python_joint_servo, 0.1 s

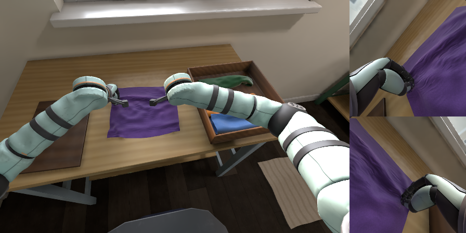R joints 65 39 -56 101 55 -99 103, 585 -91 10, 6 0 -100, 100 -6 6, 0, tips 14 36 102, 17 47 103, 3 50 103. L joints 56 36 -42 99 52 -93 79, 602 114 10, 6 -1 -100, -100 8 -6, 0, tips 13 -37 101, 17 -44 103, 3 -47 103. Torso joints 155. Base. Camera 196 -16 493, 53 -14 -84, -18 -98 5
right.servo_j([1.138, 0.674, -0.976, 1.765, 0.965, -1.735, 1.796])
right.gripper.move(0.000)
right.move_thumb(0.014, 0.036, 0.102)
right.move_index(0.017, 0.047, 0.103)
right.move_middle(0.003, 0.050, 0.103)
left.servo_j([0.982, 0.631, -0.725, 1.726, 0.899, -1.620, 1.385])
left.gripper.move(0.000)
left.move_thumb(0.013, -0.037, 0.101)
left.move_index(0.017, -0.044, 0.103)
left.move_middle(0.003, -0.047, 0.103)
torso.move(0.155)
base.move(0.000, 0.000, 0.000)

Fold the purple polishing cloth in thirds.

right.servo_j([1.138, 0.672, -0.976, 1.758, 0.966, -1.732, 1.791])
right.move_thumb(0.014, 0.040, 0.101)
right.move_index(0.017, 0.045, 0.103)
right.move_middle(0.003, 0.049, 0.104)
left.servo_j([0.983, 0.631, -0.725, 1.725, 0.902, -1.624, 1.385])
left.move_thumb(0.014, -0.040, 0.101)
left.move_index(0.017, -0.042, 0.102)
left.move_middle(0.003, -0.047, 0.104)
